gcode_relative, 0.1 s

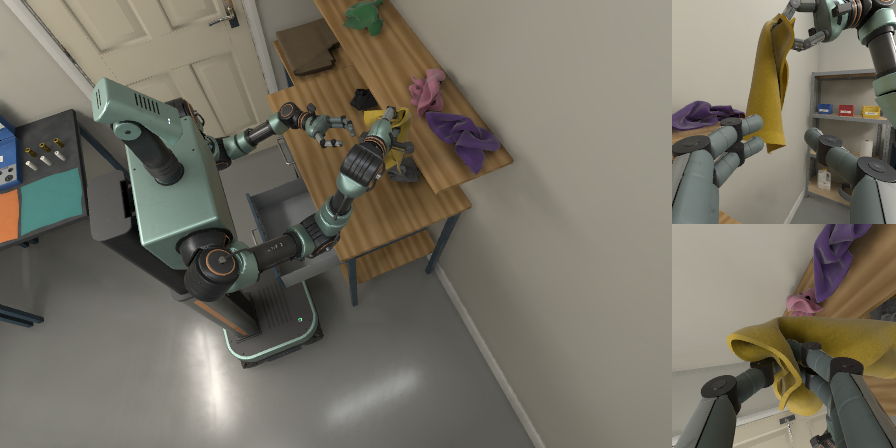R 604 -25 1385, 65 66 -38, -18 -36 -92, 0, tips 0 -7 146, 12 7 147, -12 9 147. L 514 109 1210, 49 -84 24, -86 -51 -1, 39, tips 0 28 145, 12 -28 147, -12 -27 147. Base. Camera 277 -608 2148, 10 43 -90, 93 -35 -6

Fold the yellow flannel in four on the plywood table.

T1 G91 G1 X0.4 Y0.3 Z0.0
T2 G91 G1 X-0.1 Y0.4 Z18.5 A1.2 B1.1 C0.1 S39.0
